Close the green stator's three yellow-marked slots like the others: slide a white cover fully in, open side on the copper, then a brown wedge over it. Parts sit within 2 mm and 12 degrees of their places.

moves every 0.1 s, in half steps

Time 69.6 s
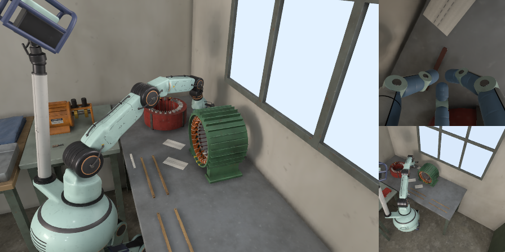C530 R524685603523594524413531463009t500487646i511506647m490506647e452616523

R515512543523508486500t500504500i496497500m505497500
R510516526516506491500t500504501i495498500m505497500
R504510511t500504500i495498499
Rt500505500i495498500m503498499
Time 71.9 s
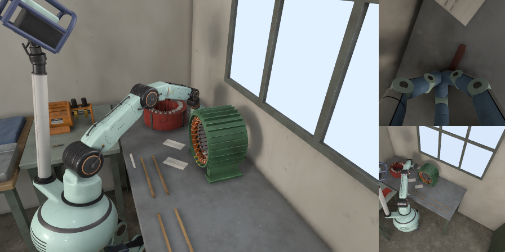C530 R525698611532589534414542470000t500492647i506502647m494503647e451618525

R483500471
R478502464
R478502462
R476498461
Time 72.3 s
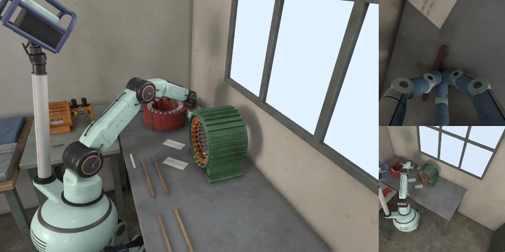C530 R520698603532588534414542470000t500492647i507503647m494503647e448609521

R476498461
R476500461
R476500463m505497497
R478500464
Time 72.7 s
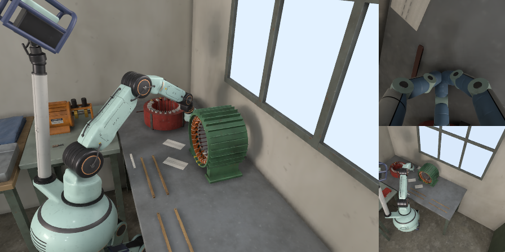C530 R515698595532588534414542470000t500492647i507503647m494503647e445601516

R480498464
R484490475
R492484488
R497488495
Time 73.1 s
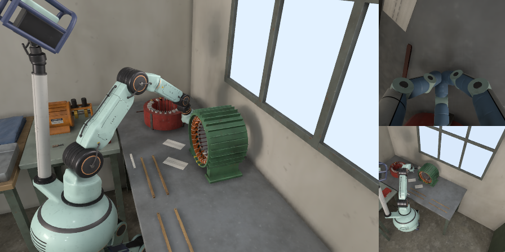C530 R512696589532588534414542470000t500492647i507503647m494503647e442596512

Rt500504498
Ri496497498
Ri496497498
R502498500500500502500i496497497
R502490498497498504500t500499499i500500498m500500498
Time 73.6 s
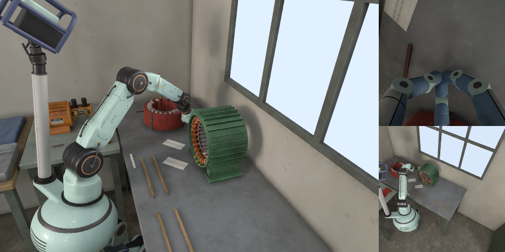C530 R512696589531589534414542470000t500492647i507503647m494503647e442595512

R505482495491496505500t500491499i508504499m492504499
R506480489482494511500t500486500i513507500m487508500
R511482486475490518500m487507500
R511484482472488522500m492505500
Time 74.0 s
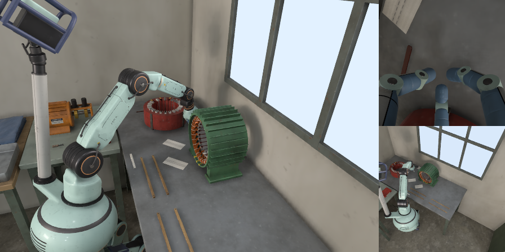C530 R513692587522594524413531462022t500480647i517508646m484509647e444598513

R511484482472488522500t500498500i503502500
R513484482472488522500m499501500
R513488484474488522500
R508492487481490517500i499501500
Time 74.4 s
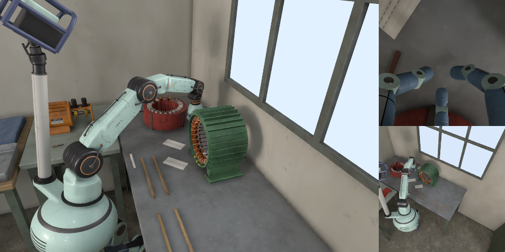C530 R515689583505600506414507450028t500478647i520510646m481511646e452609518

R504494490486494512500t500501500m501500500
hold
hold
hold
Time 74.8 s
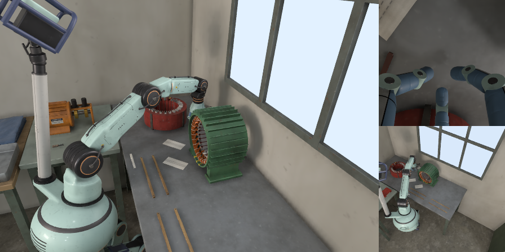C530 R515688581500600500415500447027t500479647i519511646m482511646e455615520

R504498513505502495500t500505500i496498500m504498500
R509494528510506491500
R515492545517510485500t500505500i496497500m504498500
R520492560524512480500t500505500i496497500m504498500
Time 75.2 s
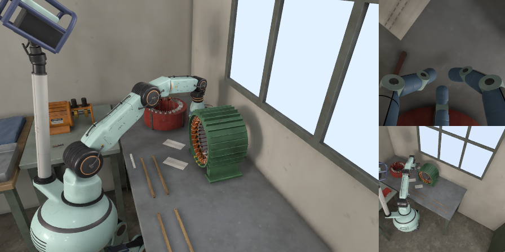C530 R518687587506600506413509451019t500484647i515509646m485509646e454615520

R523488567528512478500t500505500i496497500m504498500
R525490567528512478500t500505500i496498500m504498500
R523498565528512478500t500505500i496498500m504497500
R520506558526512480500t500505500i496498500m504497500
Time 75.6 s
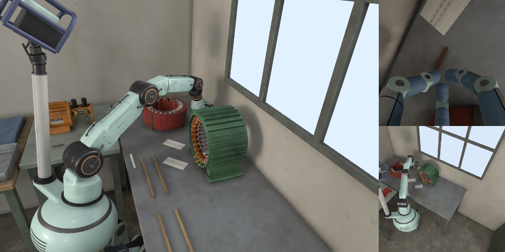C530 R523685602523594525412531463008t500489647i511506647m489507646e451614522

R515512541521510485500t500505500i496497500m504497500
R510516526516506491500t500505500i495497500m504497500
Ri495497500m504497500
R500504502t500502499i498499499m502499499
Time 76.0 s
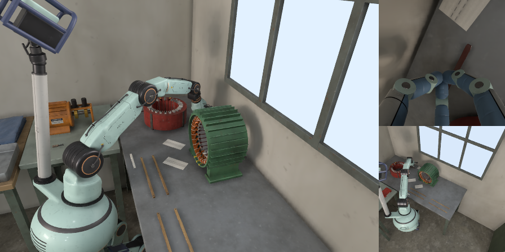C530 R526688608531589533413541472000t500493648i508505648m492504647e450614523

R500500500500500498500t500506497i494496497m506497497
R500500500i494496496m506496496
Rm506496497
R500502502
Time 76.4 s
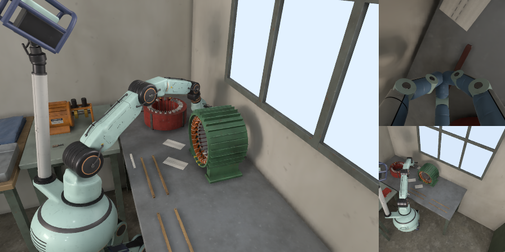C530 R526688608532589533414542472000t500494647i507504647m493504647e450614522

R501512508497492495500
R503524517491484490500
R503536521488482488500
R503542519490482488500
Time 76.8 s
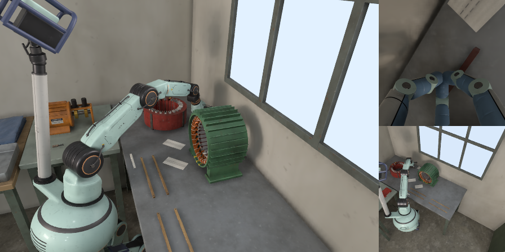C530 R526694612534589531420545460000t500494647i507504647m493504647e451618525

R502536511493488491500i495497497m505497497
R501526504
R500518502
R500512500
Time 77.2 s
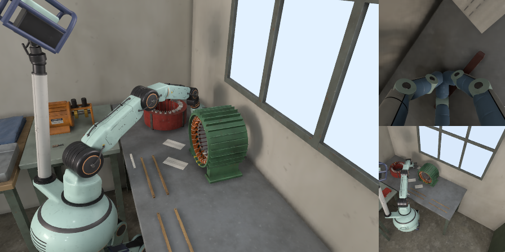C530 R526699613536588531423547456000t500494647i507504647m493505647e451622527

R500506500
Rt500505497
hold
R500504500t500504497
Ri496498498
R498504498
R497504495i496499498
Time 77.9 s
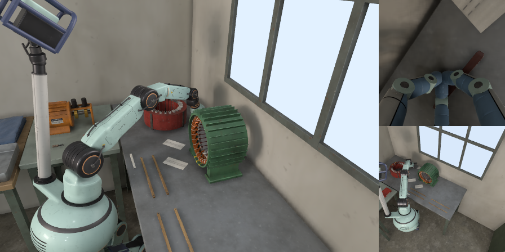C530 R526699612536588531423547456000t500493647i507503646m493504647e451622527

R495504491m505498498
R492504486
R491502482
R487504480m504499498
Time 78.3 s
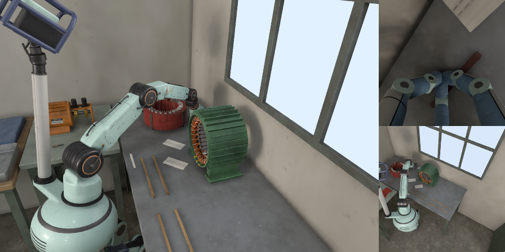C530 R524699610536588531423547456000t500493647i507504646m493504647e450618526

R486504477t500504498
R482504473i496500498
R483504471
R483502471
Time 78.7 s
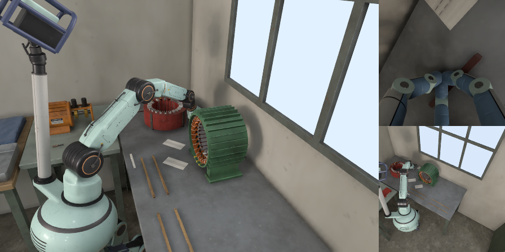C530 R521699604536588531423547456000t500493647i506504646m493503647e448611522

R483504471
R482504473
R483504471
R483504471
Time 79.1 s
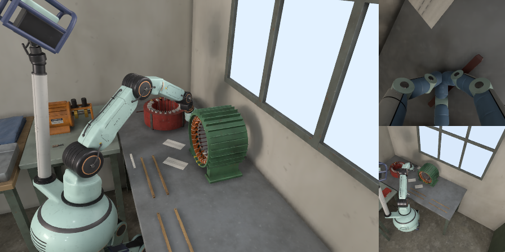C530 R517699598536588532424547456000t500493647i506504646m493503647e445604519

R483504471i497500499
R482502473m504500498
R489494484
R497486493
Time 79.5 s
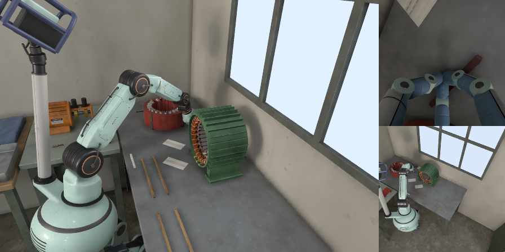C530 R514698594536588531423547456000t500493647i507505646m493505647e443600516

R502488500t500503498
R502494500
Rt500503498m504498498
hold
R500498500
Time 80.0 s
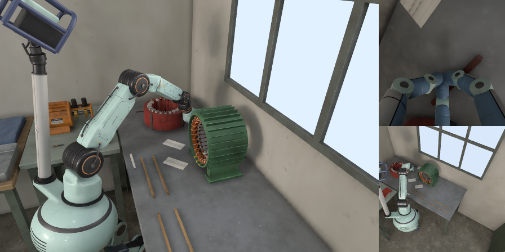C530 R514697594536588531423547456000t500493646i507505646m493505647e443599516

R500488498497500504500t500498500i501501499m500500499
R501478494495502507500t500489500i508505500m493504500
R502476486489504516500t500484500i512508500m488507500
R504478478481506525500i512507501
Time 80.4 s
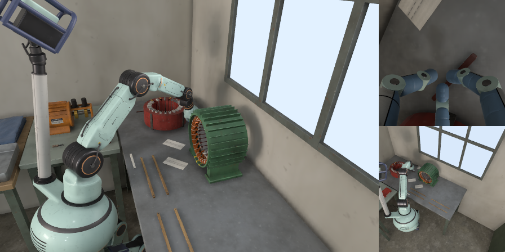C530 R514693591529593525419537455019t500482646i514510646m486509646e444599515

R504482476477506529500i507504501
R502484476477506530500
R502484476477506529500i501500500m499500500
R504486476477506527500t500501500i500499500
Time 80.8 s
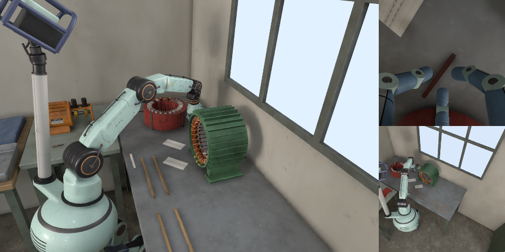C530 R515689586509599508411511455029t500477646i519512647m481512647e450608518

R503490482482504521500
R500496486487504514500
R499498492i499499500
R500500498498500502500
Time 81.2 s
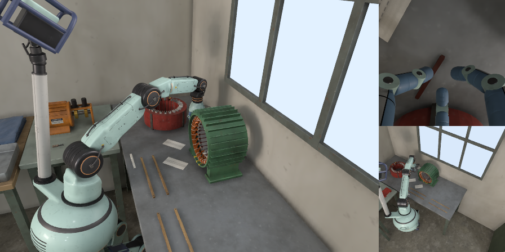C530 R515688583500600500410500457028t500478646i519511647m481511647e454616521

Ri500499500
hold
R498502500
R500512500
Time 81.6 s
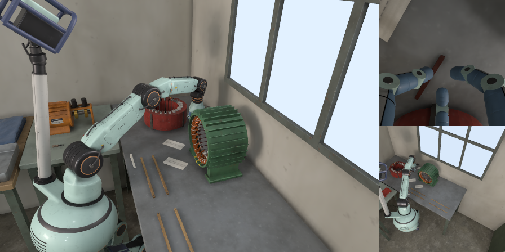C530 R514688583500600500410500456027t500478646i519511647m481511647e454617521

R500526500
R502538500
R500542500
R500536500
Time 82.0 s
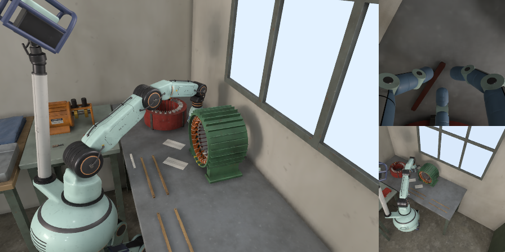C530 R515696583500600499410500456027t500478646i519511647m481511647e455618521

R500526500
R502514502
R500508500
R500504500
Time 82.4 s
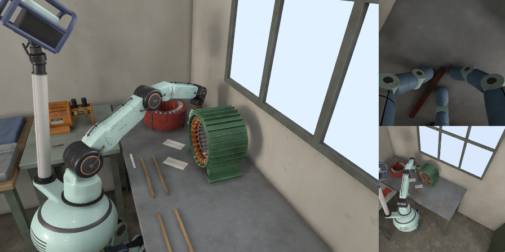C530 R515699583500600500410500456027t500478646i518510647m481511646e455619522

hold
hold
Rt500504500i496498500m504497500
hold
Ri496498500
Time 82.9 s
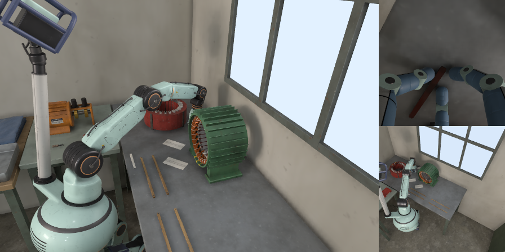C530 R515699583500600500410500456022t500481646i516509647m483510646e455619522

Rt500504500i496498500m504498500
Rt500504500i496498500m504498500
Ri496498500m504498500
Rt500504500i496498500m504498500
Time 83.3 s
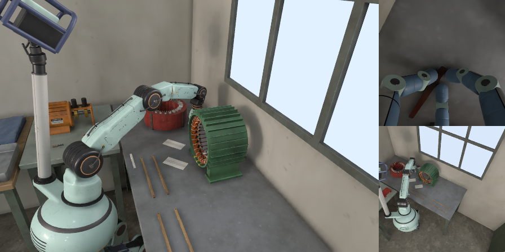C530 R515699583500600500410500456013t500485646i512507646m488507646e455619522

R500502500t500504500i496498500m504498500
Rt500504500i496498500m504498500
Rt500504500i496498500m504498500
Rt500499500i496497500m504497500
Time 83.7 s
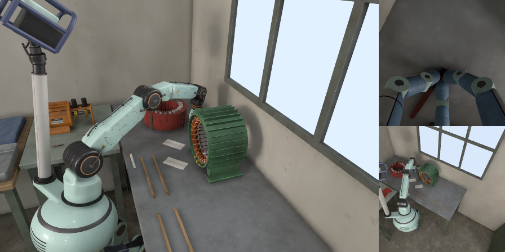C530 R515699583500600500410500456005t500489647i509506647m492506647e455619522

Ri495497500m502498500
Rt500502499i498498498m502498498
Rt500507498i494496496m506496496
Rt500510496i491494493m510494493
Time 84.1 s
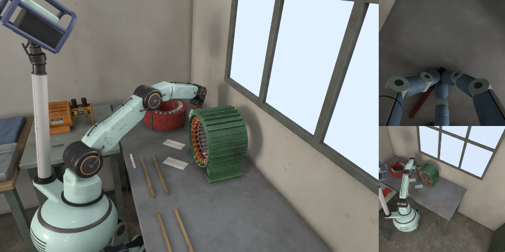C530 R515699583500600500410500456001t500490646i506504646m493504646e455619522

Rt500508496i490494493m511494493
R500500500
R500492500m510494494
R500484500
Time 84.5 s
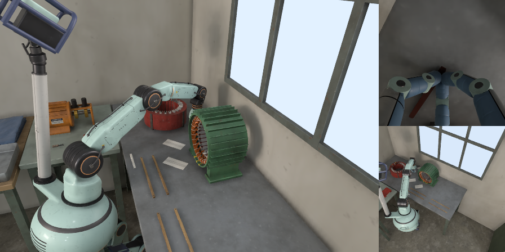C530 R515699583500600500410500456000t500491646i505504646m494504646e455619522

R500476500
R500470500
R500464500
R500466500
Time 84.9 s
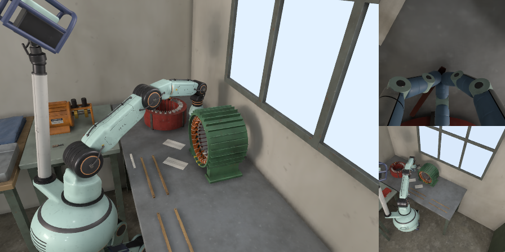C530 R515692583500600500410500456000t500491646i505504646m494504646e455617521

R500472500
R500484500
R500492500
hold
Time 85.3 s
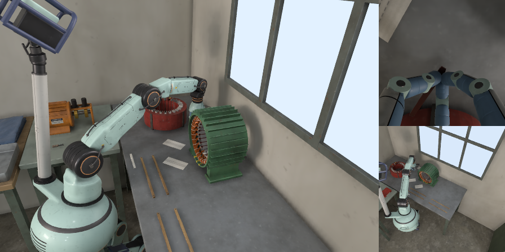C530 R515688583500600500410500456000t500491646i505504646m494504646e455617521

hold
hold
R488490488500506500500
R474478473500514500500
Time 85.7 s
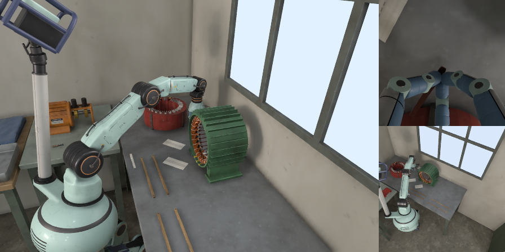C530 R513687582500600500409500459000t500491646i505504646m494504646e454615520

R459460454498524498500
R447450442496530497500
R440444435496534497500
R438444435496536499500
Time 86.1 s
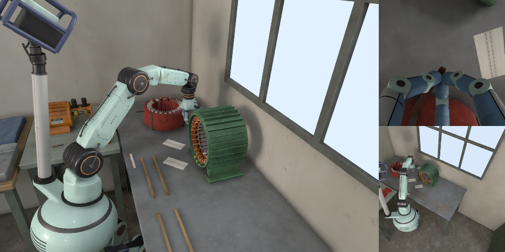C530 R502676569502600498402502481000t500491646i505504646m494504646e443595510

R438444435496536499500
R440444435496534497500
R440442433496534497500
R440442435498534500500
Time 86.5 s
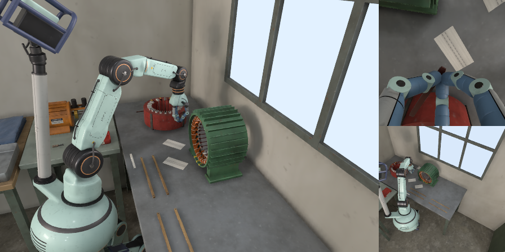C530 R488664555503600496400504507000t500491646i505504646m494504646e430580497

R438444435498536500500
R438444435496536497500
R440444435496536497500
R442446435496534497500
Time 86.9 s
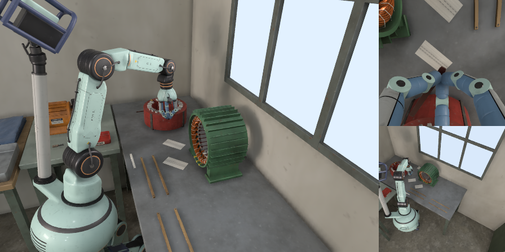C530 R475652540505600494406506533000t500491646i505504646m494504646e417571483

R448456434496536497500
R457470434496536497500
R469486434499536496500
R481504436499536496500
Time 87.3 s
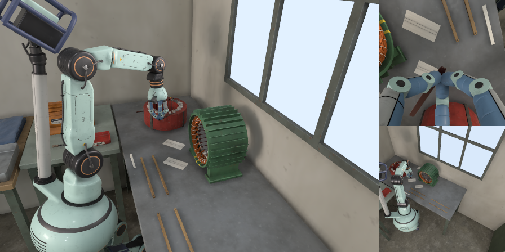C530 R467647526506599492418510557000t500491646i505504646m494504646e405567470

R495524436497536495500
R508540439497534495500
R519558438499534496500
R527570438499536494500
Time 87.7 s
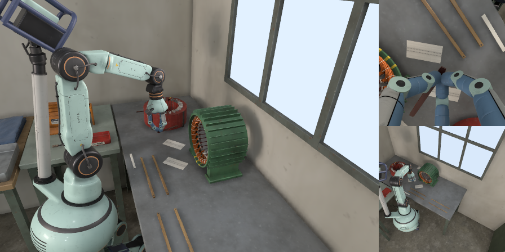C530 R469657512507599489437513576000t500491646i505504646m494504646e401566467

R531576438499534494500
R532578441499534494500
R534578441499534494500
R537572448499532494500
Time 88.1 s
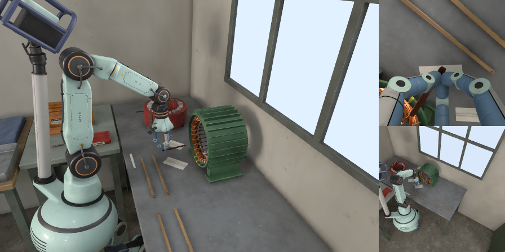C530 R476674499508599487459515590000t500491646i505504646m494504646e404567472

R548556468499524494500
R555536489499514496500
R544518501
R527506507
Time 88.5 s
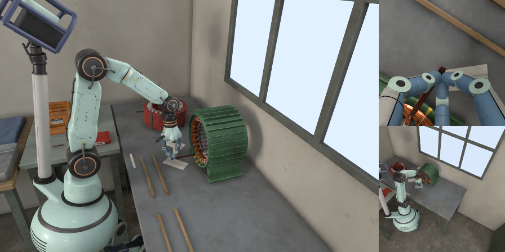C530 R486681496508599485468516593000t500491646i505504646m494504646e414569477

R511500506
hold
hold
R511500504
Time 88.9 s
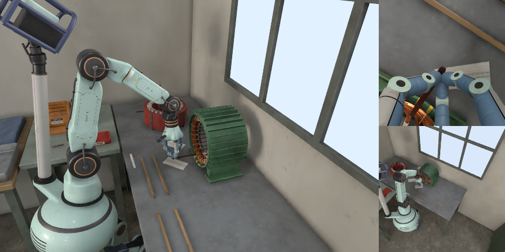C530 R487681497509599485468517593000t500491646i505504646m494504646e416569478

R523500508
R531502509
R536500512
R533500512
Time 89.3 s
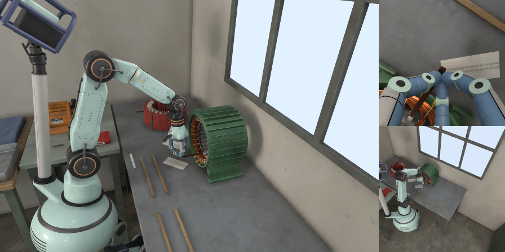C530 R494681499509599485467517593000t500491646i505504646m494504646e421571480

R527502511
R519504507
R517502505
R517502505
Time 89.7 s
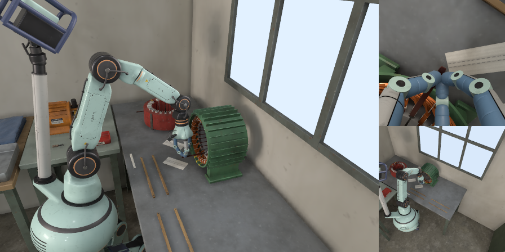C530 R498681501508599485467517593000t500491646i505504646m494504646e425572482

R519502507500500498500
R523502510501498496500
R523502508501498496500
R521502508501500496500
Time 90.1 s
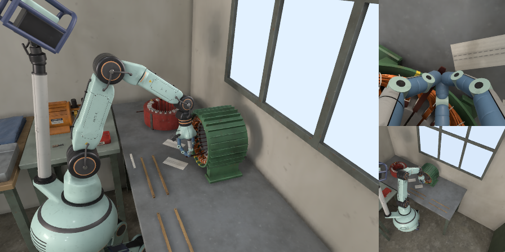C530 R503682503511598486467517593000t500491646i506504646m494504646e428574483

R515502505503500496500
R508500503
R502500500500500498500
hold
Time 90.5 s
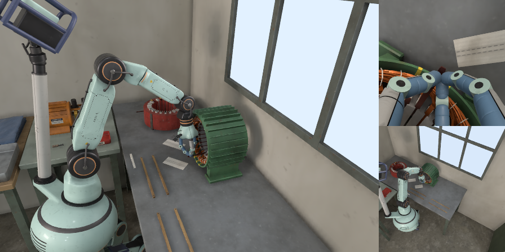C530 R505682503512598487467517593000t500491646i506504646m494504646e429574483

hold
Ri491494494
Rt500504497i495496496m505496496
Rt500498499i503501499m497501499
Rt500493501i508504501m492504501
Rt500493501i508505501m492505501
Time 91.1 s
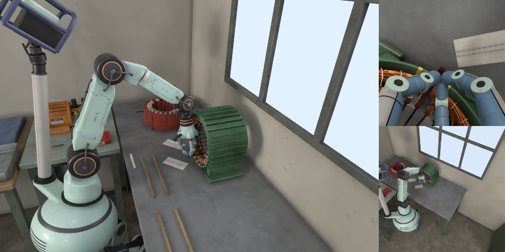C530 R505682503512598487467517593004t500488645i508504645m492504645e429574483

hold
hold
hold
hold
hold
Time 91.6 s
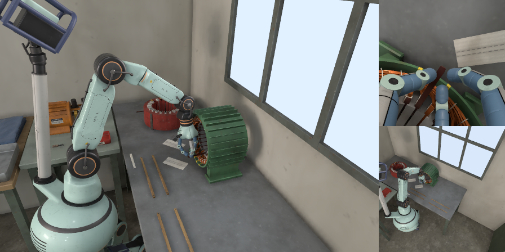C530 R505682503512598487467517593018t500483646i514508646m486509646e429574483

R496494497502492502500t500505500i496498500m504498500
R491488494503480505500
R484490489506472503500t500505500i496498500m504498500
R480494486508468503500t500505500i496497500m504497500
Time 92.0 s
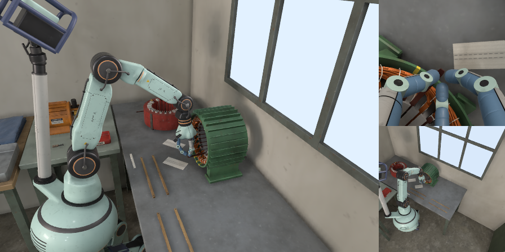C530 R502680502512599492453513587009t500488646i511507646m489507646e426573482

R476498484508466503500t500505500i496497500m504497500
R476502484508466503500t500505500i496497500m504497500
R480508486508466503500t500505500i496497500m504497500
R488512490508468501500t500504500i496497500m505497500
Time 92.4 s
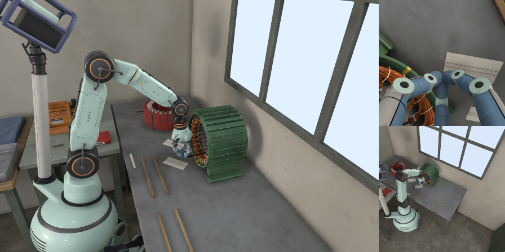C530 R498681499511599500432507573000t500493647i507504647m492504647e421571479

R499516496506474501500t500504498i495497497m505497497
R510514502504482499500t500505497i494496496m506496496
R519508507503490496500t500506497i493496496m507496496
R527500509503496492500
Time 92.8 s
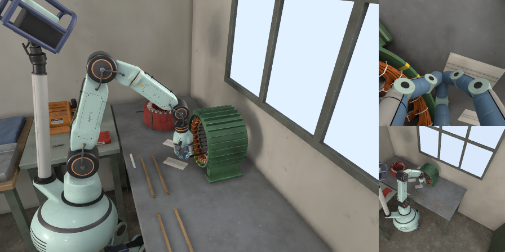C530 R500684500512599505424506565000t500493647i507504647m493504647e423571479

R531498511504500489500
R531498511504500489500
R531498511504500489500m506496497
R531498511504500487500
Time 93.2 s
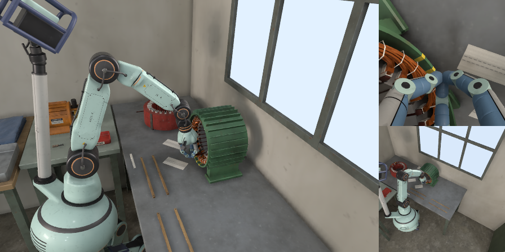C530 R507683502521598508425511565000t500493647i507504647m493504647e425572479

R531500511504500487500t500506497m507496496
R531500511506500489500i493496496
R533498512506500489500
R531496511504500487500t500507497i492495496
